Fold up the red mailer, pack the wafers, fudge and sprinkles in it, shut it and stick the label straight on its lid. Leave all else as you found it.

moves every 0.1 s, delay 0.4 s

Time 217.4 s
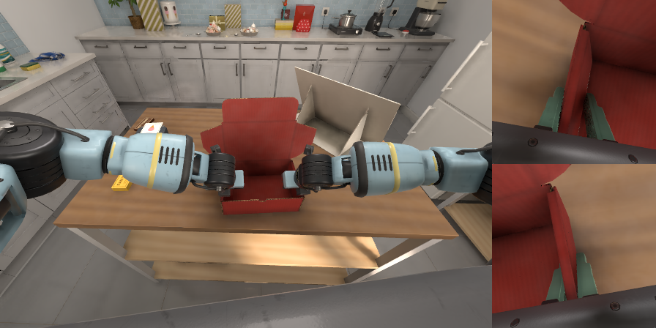C546 R539630348497587548600500507009e610556298 L482626345497587548600500507027e419545296 E493546

L498504500499499505500
L499504501499499505500
hold
L499504500499500502496
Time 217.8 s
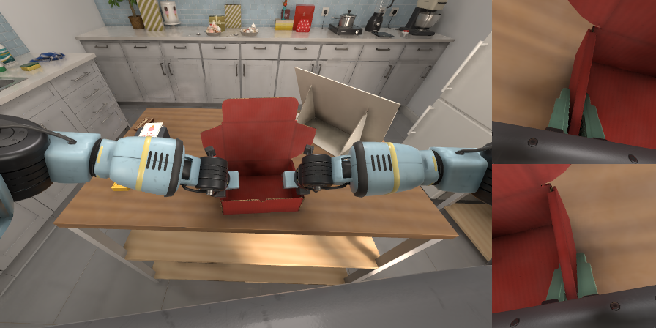C546 R539630348497587548600500507009e610556298 L480626345502586551600495506012e414545294 E493546

hold
hold
hold
hold
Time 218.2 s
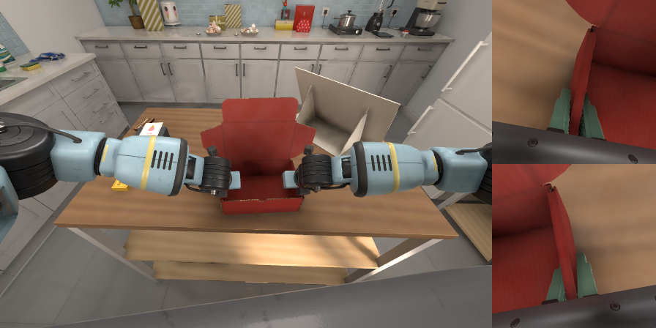C546 R539630348497587548600500507009e610556298 L480626345498586550600499507012e416544295 E493546

L499508501
L499512501
L499517501
L499520500
L500517500
